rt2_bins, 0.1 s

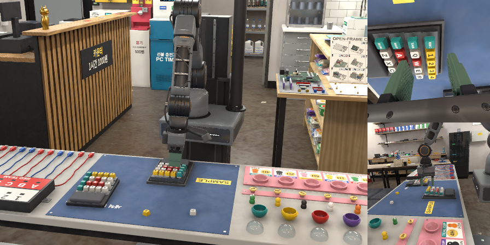R 444 47 85, 3 -6 -100, 98 21 2, 52. Base. Camera 1700 434 651, -91 -26 -31, -28 96 0

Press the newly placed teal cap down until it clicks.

0 124 122 132 122 127 136 5 128 128 128
